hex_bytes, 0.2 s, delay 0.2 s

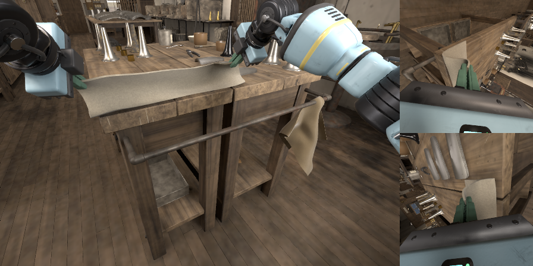R 114 154 666, -33 68 66, 34 74 -58, 3. L -262 135 403, -13 61 78, -10 -79 60, 3. Camera 1079, 0 55 83, 100 0 0

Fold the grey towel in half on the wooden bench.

7DD8247A48458007FBFFF7EA79379679A7FE80DFFF
